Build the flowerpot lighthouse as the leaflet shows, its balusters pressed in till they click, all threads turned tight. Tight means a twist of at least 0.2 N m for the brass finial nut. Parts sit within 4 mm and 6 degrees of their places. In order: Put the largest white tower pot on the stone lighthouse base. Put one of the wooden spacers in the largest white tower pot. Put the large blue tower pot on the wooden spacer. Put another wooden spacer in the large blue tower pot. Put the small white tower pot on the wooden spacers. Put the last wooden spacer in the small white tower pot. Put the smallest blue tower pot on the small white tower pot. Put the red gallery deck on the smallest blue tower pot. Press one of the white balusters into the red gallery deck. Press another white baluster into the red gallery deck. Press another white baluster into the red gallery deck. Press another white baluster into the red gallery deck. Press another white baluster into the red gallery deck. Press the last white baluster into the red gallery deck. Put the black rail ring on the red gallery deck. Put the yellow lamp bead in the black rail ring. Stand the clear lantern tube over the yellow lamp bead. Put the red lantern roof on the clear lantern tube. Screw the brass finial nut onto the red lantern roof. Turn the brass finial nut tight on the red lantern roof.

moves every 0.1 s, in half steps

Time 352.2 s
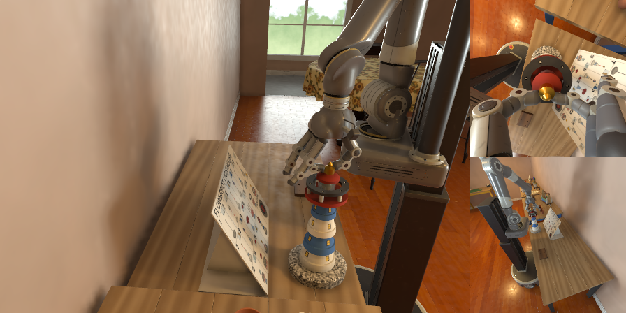C525 R557607451500600499402500479016t500477655i530605672m500516657r470597675e614481508

R495496496503486501500t500503499i500502499m500494498r500501500
R497494495501488502500t500499500i500501499m500501500r500499500
Rt500498500m500502500r500499500
Rt500497500m500504500
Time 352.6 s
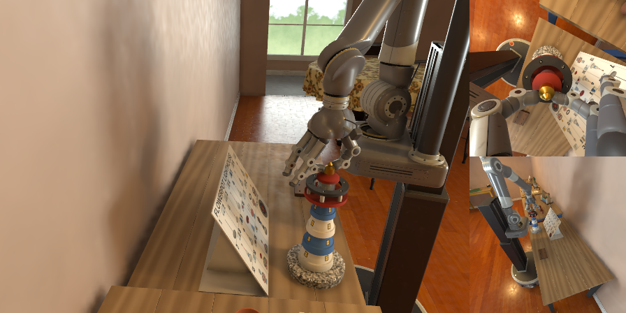C525 R557607451500600500404501472018t500475656i530605672m500516658r470597675e614481508

R498496497501500502500t500495501m500505500
R498496497t500491501i500509494m500513501r500513493
Rt500494502i500514490m500516502r500517490
Rt500497501i500514490m500517502r500516490
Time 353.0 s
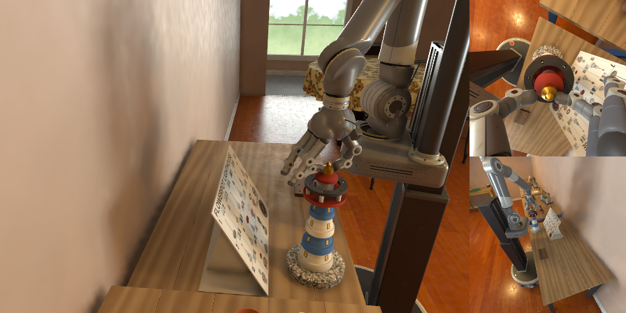C525 R557607451501600501404501472031t500469657i530612667m500523658r470606670e614481508

Ri500511491m500515502r500514490
Rt500500501i500507494m500502501r500510493
Rm500496501r500508494
Ri500505496r500506495
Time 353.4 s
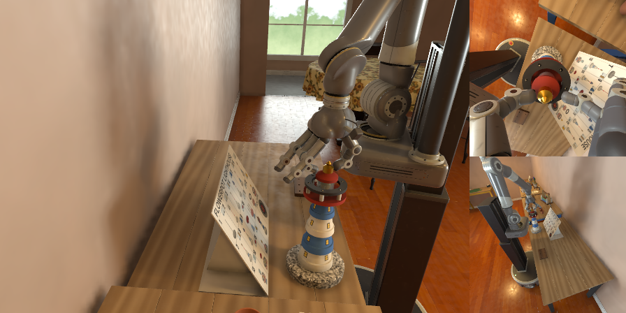C525 R556606451500600501404500472042t500468658i530621661m500533660r470621660e614481508

hold
hold
hold
hold
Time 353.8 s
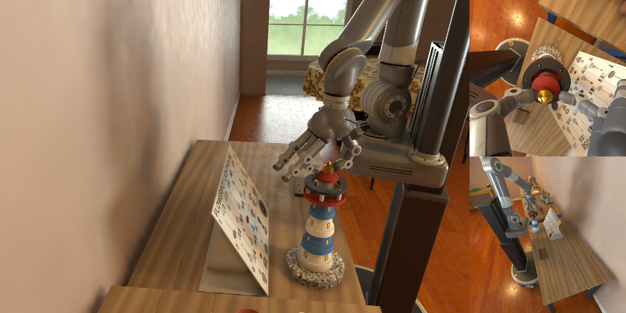C525 R556606451500600501404500472039t500468658i530625657m500530660r470624657e614481508

R504500500
R507500500
R507498500
hold
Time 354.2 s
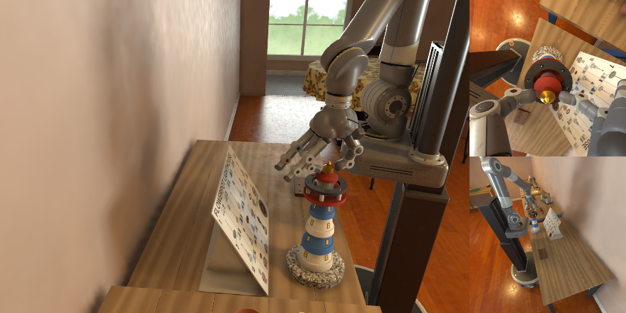C525 R557606451500600501404500472039t500468658i530625657m500530660r470624657e615481508

R500500500
hold
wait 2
Rt500505500m500495500
hold
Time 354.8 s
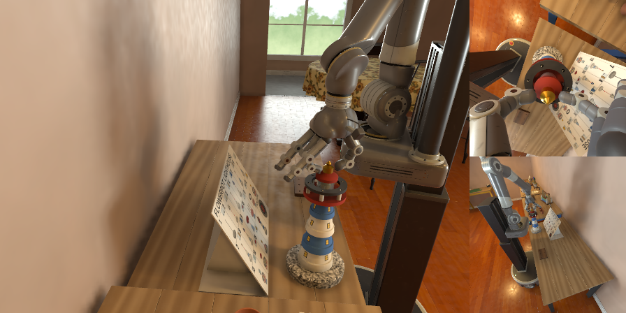C525 R557606451500600501404500472037t500469658i530625657m500529660r470624657e615481508

Rm500495500
Rt500503500m500495500
Rt500503500m500495500
Rm500495500
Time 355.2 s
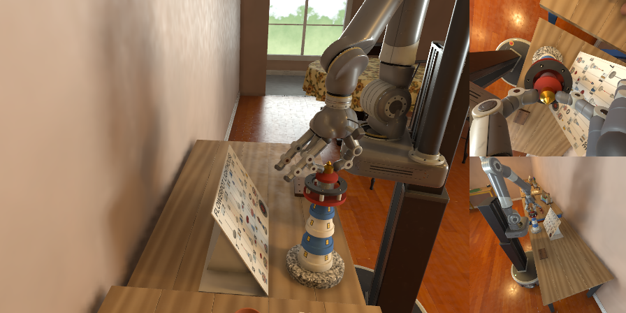C525 R557606451500600501404500472027t500473658i530625657m500523660r470624657e615481508

Rt500504499m500499499
Rt500504499m500500499
Rt500502498i500498501m500493497r500499501
Rt500508495i500495504m500482491r500496504
Rt500514491i500493506m500472484r500493506
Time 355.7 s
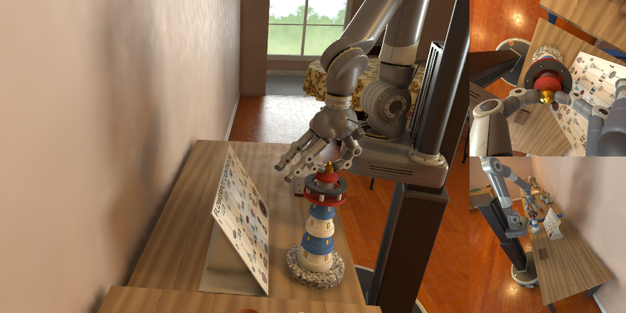C525 R557606451500600501404500472021t500476657i530622659m500520660r470623659e615481508

Rt500516491i500492506m500472483r500492506
Rt500517491i500492506m500472483r500492506
Ri500492506r500492506
Ri500492505r500492505
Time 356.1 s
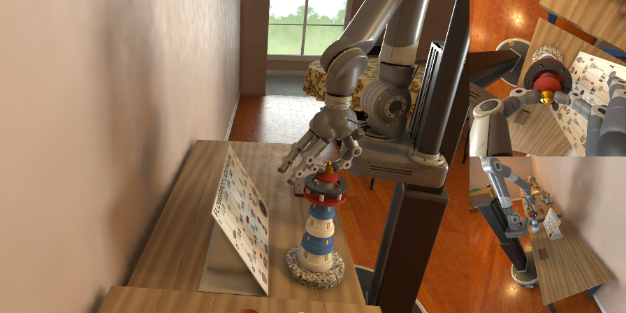C525 R557607450500600501404500472020t500476657i530613666m500520659r470613666e615481508

Ri500492505r500492505
Ri500492505r500492505
R500500500497506499500i500492505r500492505
R500504500497516499500i500492505r500492505
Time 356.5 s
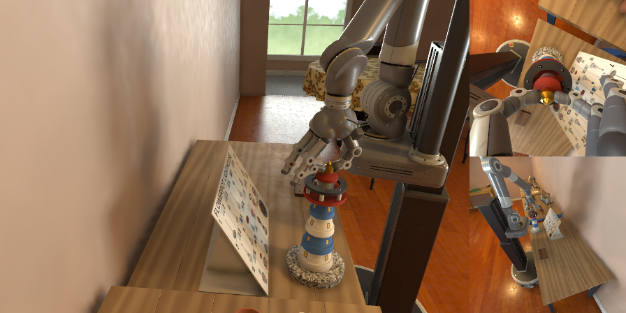C525 R557607450500600500403500476020t500476657i530603672m500520659r470603672e615481508

R501508502500522500500i500492504m500472484r500491504
R501512502502526499500
R501512502502530499500
R501510502500532500500i500497501r500498501
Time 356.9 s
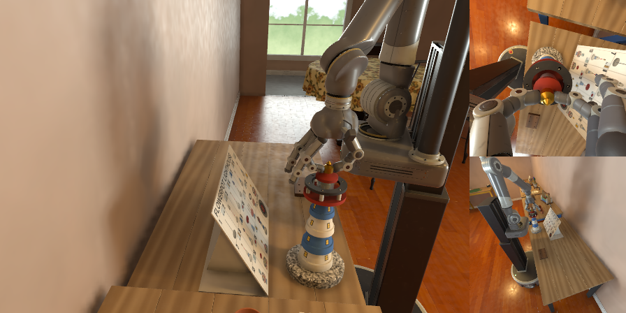C525 R557607450499600500400499495020t500477656i530596676m500520659r470595676e615481508

R501510502500532500500
R502510503501532497500
R501508506501526497500
hold
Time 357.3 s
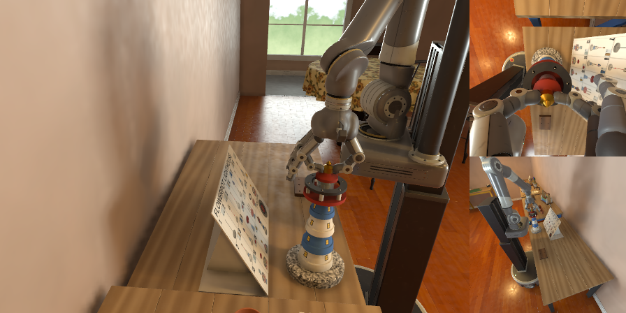C525 R557607450499600500401499514019t500477657i530594676m500519658r470594676e615481508

hold
R502508508499508498500
R504508507499516498500
R503508510501518497500
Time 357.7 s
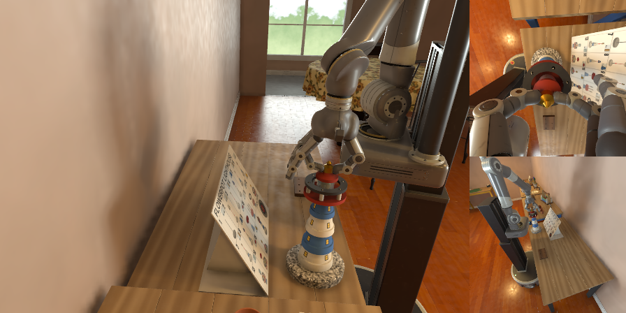C525 R557607450499600500402499522019t500477657i530594676m500519658r470594676e615481508

R503508510501516497500
R502508508499512498500
R504508507499508498500
R504508507501506497500
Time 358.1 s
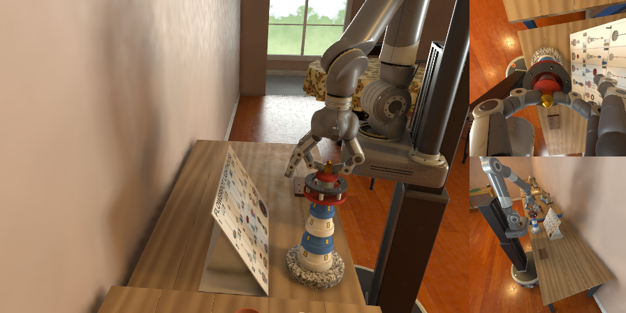C525 R557607450499600500404499529019t500477657i530594676m500519658r470594676e615481508

R504508507501506497500
R504508507499506498500
R505508509499508498500
R505508509499512498500
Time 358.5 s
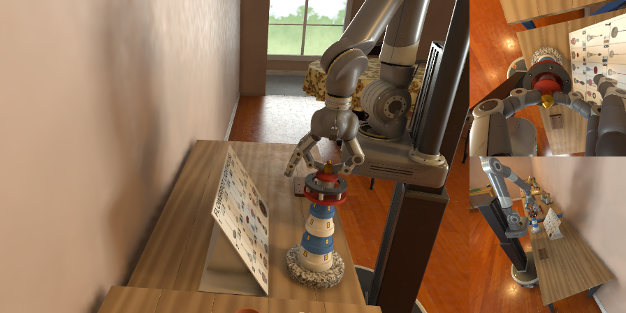C525 R557607450499600500406499533019t500477657i530594676m500519658r470594676e615481508

R504508507499514498500
R504508507501510497500
hold
hold
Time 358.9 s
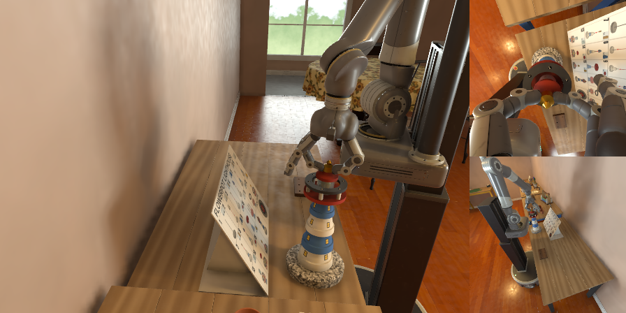C525 R557607450499600500407499538018t500477656i530594676m500519658r470594676e615481507

R506506506499492498500t500512494m500480490
R506502503498486497500t500504498m500492497
R506502503498490497500t500499500m500500501
Rt500498500m500501500
